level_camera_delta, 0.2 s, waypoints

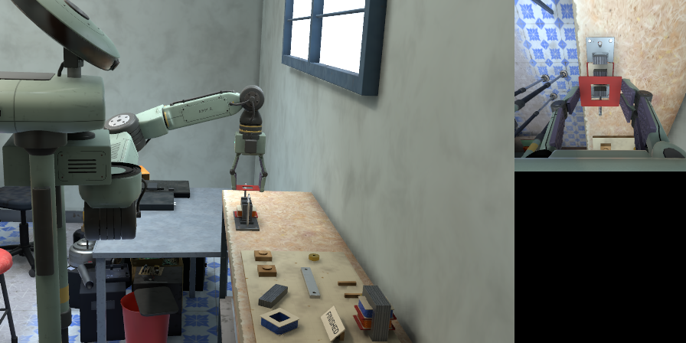R -6 415 1593, 0 100 -1, 100 0 8, 65. Base. Camera 531, 1 23 97, 100 -5 0

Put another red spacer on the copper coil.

R499532511501500500497 B499500500
